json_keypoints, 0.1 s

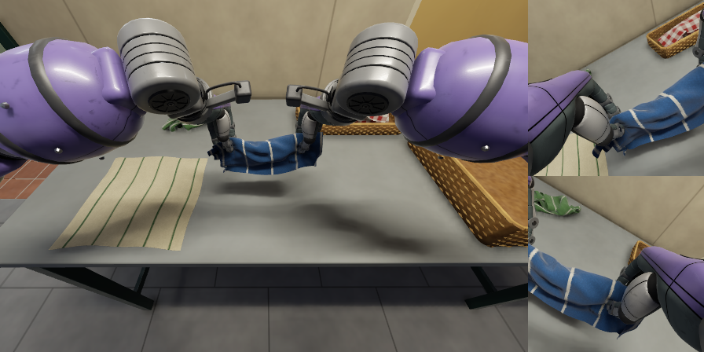R 512 -80 177, 0 13 -99, 100 0 0, 2, tips 16 40 122, 21 57 124, 4 57 124, -12 54 122. L 511 73 181, 1 -13 -99, -100 -4 0, 0, tips 15 -42 123, 21 -55 126, 4 -52 125, -13 -47 121. Base. Head 0 49. Camera 179 0 460, 66 0 -75, 0 -100 0
{"right": {"points": [511.7, -95.6, 295.6, 501.1, -80.3, 176.5, 522.9, -80.3, 176.6], "thumb": [15.7, 40.2, 122.4], "index": [21.0, 57.0, 124.4], "middle": [3.9, 57.1, 124.3], "ring": [-12.1, 53.9, 122.1]}, "left": {"points": [510.0, 88.9, 299.6, 501.0, 72.8, 180.6, 521.0, 73.6, 180.6], "thumb": [14.8, -41.8, 122.9], "index": [20.9, -55.2, 125.8], "middle": [4.4, -52.3, 124.8], "ring": [-12.6, -47.3, 121.4]}, "base": [0.0, 0.0, 0.000], "head": [0.001, 0.850]}

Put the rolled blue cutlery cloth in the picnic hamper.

{"right": {"points": [511.5, -95.5, 295.7, 501.9, -80.1, 176.7, 521.9, -80.2, 176.7], "thumb": [16.1, 44.8, 121.1], "index": [20.7, 52.5, 122.8], "middle": [3.9, 57.3, 124.0]}, "left": {"points": [510.0, 89.0, 299.7, 501.0, 72.8, 180.7, 521.0, 73.6, 180.8], "thumb": [17.8, -62.0, 113.5], "index": [19.9, -39.6, 119.4], "middle": [4.0, -45.7, 121.4], "ring": [-12.6, -47.2, 121.4]}, "base": [0.0, -6.8, 0.000]}
